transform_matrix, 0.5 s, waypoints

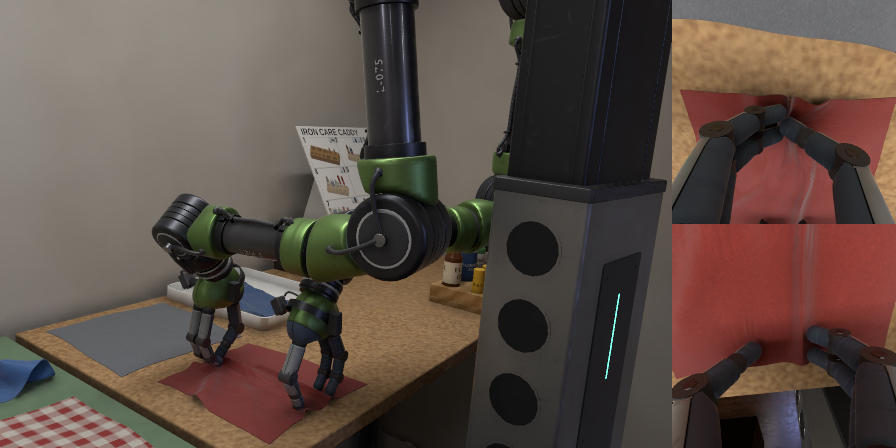R 161 187 819, 0 -4 -100, 14 -99 4, 43, tips 0 -30 145, 12 29 147, -12 30 146. L 349 227 820, 0 1 -100, 13 -99 -1, 0, tips 0 5 142, 12 -7 145, -12 -7 144. Base. Camera -420 752 1226, 69 -70 -19, -71 -71 6
right matrix: 0.991 0.137 -0.002 0.161 0.137 -0.990 -0.040 0.187 -0.008 0.040 -0.999 0.819; gripper: 0.043; thumb: 0.000 -0.030 0.145; index: 0.012 0.029 0.147; middle: -0.012 0.030 0.146
left matrix: 0.991 0.132 -0.001 0.349 0.132 -0.991 0.013 0.227 0.001 -0.013 -1.000 0.820; gripper: 0.000; thumb: 0.000 0.005 0.142; index: 0.012 -0.007 0.145; middle: -0.012 -0.007 0.144
base: 0.000 0.000 0.000

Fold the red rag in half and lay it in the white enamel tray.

right matrix: 0.991 0.137 -0.002 0.162 0.137 -0.990 -0.040 0.187 -0.007 0.039 -0.999 0.814; gripper: 0.041; thumb: 0.000 -0.028 0.145; index: 0.012 0.028 0.147; middle: -0.012 0.028 0.146
left matrix: 0.991 0.131 -0.002 0.349 0.131 -0.991 0.011 0.227 -0.001 -0.012 -1.000 0.820; thumb: 0.000 -0.008 0.135; index: 0.012 0.004 0.140; middle: -0.012 0.004 0.139
